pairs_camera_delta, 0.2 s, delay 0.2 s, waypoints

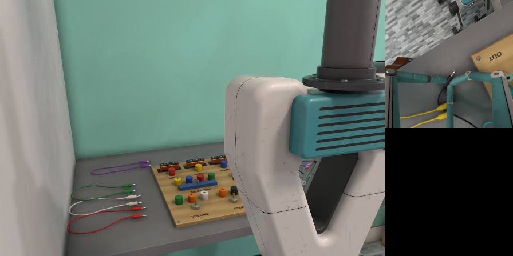R 412 235 997, 1 95 31, -74 -20 64, 5, tips 0 -11 164, 4 6 164, -5 6 164. Base. Camera 516, -1 -95 -31

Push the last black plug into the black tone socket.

position x=+0 y=-14 z=-5 grip=-5 thumb thumb_x=+0 thumb_y=+14 thumb_z=-8 index index_x=-12 index_y=-10 index_z=-8 middle middle_x=+12 middle_y=-10 middle_z=-9 | base forward=+0 left=+0 turn_left=+0.0
